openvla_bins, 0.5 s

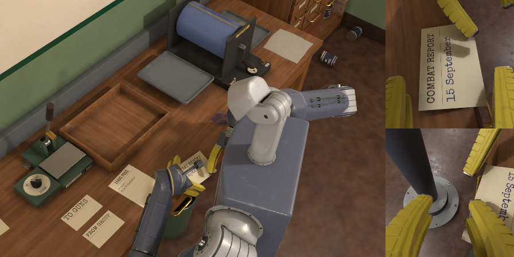R 95 170 1885, -34 94 5, -89 -34 30, 50. L -20 170 1872, 25 0 97, 63 76 -16, 110. Camera 1537, 8 -65 -75

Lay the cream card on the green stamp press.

128 128 128 128 128 128 115 126 131 133 128 128 128 225
